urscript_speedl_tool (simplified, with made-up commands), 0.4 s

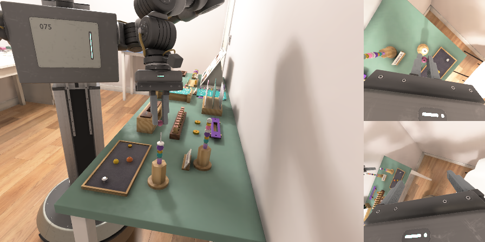R -611 67 421, 52 72 -46, -82 27 -50, 110. L -35 222 474, 11 94 -33, -95 0 -31, 14. Base. Camera 407, 4 42 91, 100 -9 0

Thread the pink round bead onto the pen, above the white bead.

right: speedl(in_tool([0.000, 0.000, 0.000, 0.00, 0.00, 0.00]), a=5)
right: rq_move(0)
left: speedl(in_tool([0.036, 0.000, 0.021, 0.00, 0.00, 0.00]), a=5)
left: rq_move(255)
set_base([0.000, 0.000, 0.000])
